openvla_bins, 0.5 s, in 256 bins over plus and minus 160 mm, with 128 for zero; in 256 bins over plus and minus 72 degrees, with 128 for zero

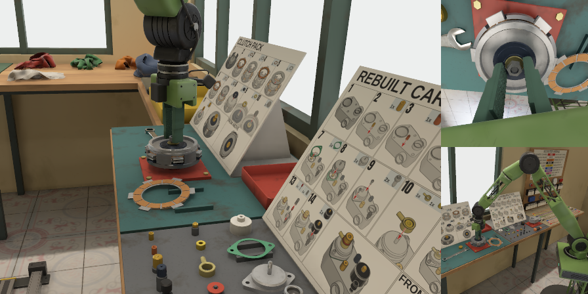R -103 -13 879, -4 94 33, 60 28 -74, 25. Base. Camera 1154, 4 -94 -33

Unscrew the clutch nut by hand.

128 128 128 125 199 153 61 128 128 128
